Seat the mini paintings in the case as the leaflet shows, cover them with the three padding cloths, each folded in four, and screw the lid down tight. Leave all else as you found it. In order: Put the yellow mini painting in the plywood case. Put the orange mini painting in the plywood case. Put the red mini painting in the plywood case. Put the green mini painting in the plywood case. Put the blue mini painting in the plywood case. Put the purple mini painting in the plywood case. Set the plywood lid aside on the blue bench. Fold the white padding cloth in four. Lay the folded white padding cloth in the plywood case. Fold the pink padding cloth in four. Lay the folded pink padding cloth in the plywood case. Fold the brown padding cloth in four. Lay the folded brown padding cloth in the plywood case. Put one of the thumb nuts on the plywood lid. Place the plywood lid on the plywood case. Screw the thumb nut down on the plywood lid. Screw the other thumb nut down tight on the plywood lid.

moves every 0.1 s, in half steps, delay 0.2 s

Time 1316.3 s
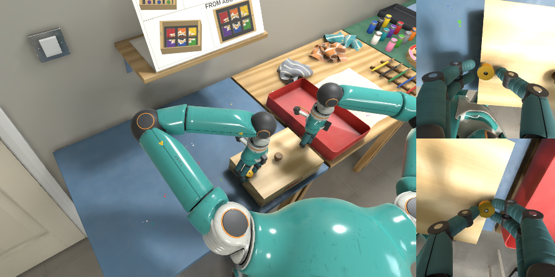C551 R596691407501600503560497580016t500483645i512517646m488514646e667642394 L540690374500600500575500566033t500525646i512476647m488475647e466635373

L500500500499402502500
L500500500500402500500
L499500502500402500500e499482491
L500500500500402500500
L500500500500402500500
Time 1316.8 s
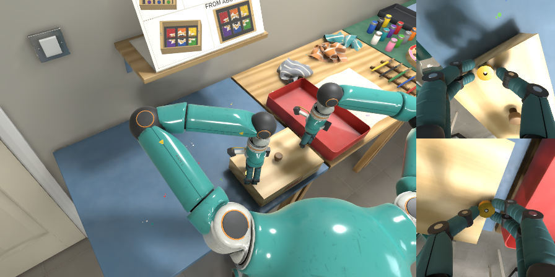C551 R596691407501600503560497580016t500483645i512517646m488514646e667642394 L540690374500600500491500600033t500525646i512476647m488475647e466631371

L500502500500410500500
L499500502499444502500
hold
L500500500500498500500
hold
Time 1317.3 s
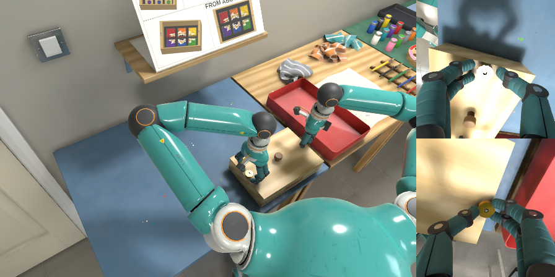C551 R596691407501600503560497580016t500483645i512517646m488514646e667642394 L540690374499600500428500569033t500525646i512476647m488475647e466627370

Lt500495500i500504500m500505500
Li500505500
Lt500495500i500505500m500506500
Lt500495500i500505500m500506500
Lt500499500i500505500m500506500
